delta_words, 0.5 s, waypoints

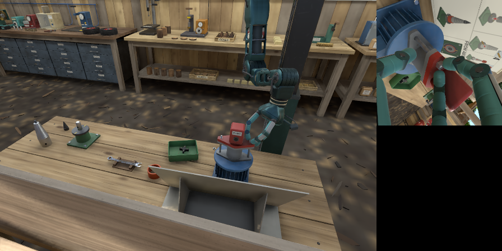R 237 486 622, -59 72 -38, -61 -70 -38, 33, tips 0 -47 153, 13 8 153, -12 7 153. Base. Camera 692, -1 56 83, 100 1 0

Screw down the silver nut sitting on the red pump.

R right 2 down 4 near 8 tipaway 1 cw 40 close 14t500500501i494496497m500500499 B500500500
